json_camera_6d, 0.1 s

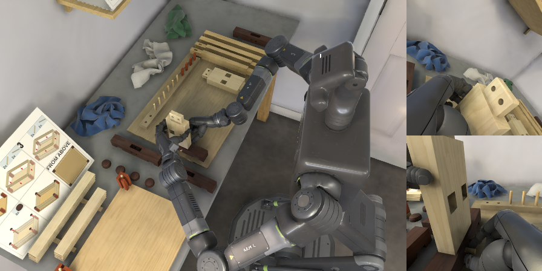R -60 19 1426, -50 81 31, -82 -56 11, 1, tips 14 35 124, 16 59 125, 7 44 67, -10 41 60, -22 41 54. L -94 -31 1304, 48 -56 68, 87 39 -29, 74, tips 16 -3 125, 21 -92 125, 5 -92 125, -12 -92 122, -28 -90 109. Base. Camera 1223, -3 -55 -83
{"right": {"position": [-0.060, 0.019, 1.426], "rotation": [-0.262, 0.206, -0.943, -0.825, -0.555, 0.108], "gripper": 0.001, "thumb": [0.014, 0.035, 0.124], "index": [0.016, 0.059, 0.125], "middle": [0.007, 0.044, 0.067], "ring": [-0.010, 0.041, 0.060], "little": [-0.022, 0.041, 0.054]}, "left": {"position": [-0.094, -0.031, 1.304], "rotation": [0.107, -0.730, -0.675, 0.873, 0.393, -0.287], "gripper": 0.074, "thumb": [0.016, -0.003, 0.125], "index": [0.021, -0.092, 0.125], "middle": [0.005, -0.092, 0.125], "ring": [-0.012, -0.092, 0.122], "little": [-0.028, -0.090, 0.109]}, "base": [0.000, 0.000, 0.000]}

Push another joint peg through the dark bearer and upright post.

{"right": {"position": [-0.056, 0.013, 1.429], "rotation": [-0.262, 0.205, -0.943, -0.825, -0.555, 0.108], "gripper": 0.002, "thumb": [0.015, 0.034, 0.125], "index": [0.016, 0.059, 0.125], "middle": [0.007, 0.044, 0.068], "ring": [-0.010, 0.041, 0.060], "little": [-0.021, 0.041, 0.053]}, "left": {"position": [-0.093, -0.028, 1.308], "rotation": [0.106, -0.736, -0.669, 0.872, 0.392, -0.292], "gripper": 0.059, "thumb": [0.012, -0.037, 0.121], "index": [0.020, -0.073, 0.125], "middle": [0.004, -0.082, 0.124], "ring": [-0.011, -0.088, 0.122], "little": [-0.028, -0.090, 0.109]}, "base": [0.000, 0.000, 0.000]}
